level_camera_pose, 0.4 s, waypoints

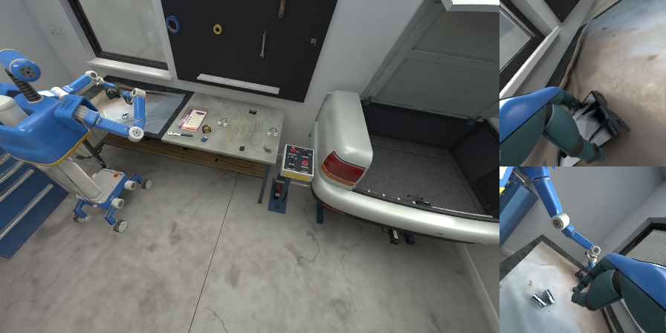R -938 1043 1445, -37 91 20, -79 -42 44, 0, tips 16 37 125, 16 57 126, 7 45 63. L -1262 1198 1774, -7 100 -5, -81 -9 -58, 81, tips 15 -1 125, 21 -98 125, 4 -97 125. Base. Camera 1705, 6 78 62, 100 -8 0
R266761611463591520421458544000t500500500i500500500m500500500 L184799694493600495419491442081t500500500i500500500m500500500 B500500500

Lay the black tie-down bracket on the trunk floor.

Rt501508498i501492497 L182785689493600495419491442066t502460496i499529500m500517499
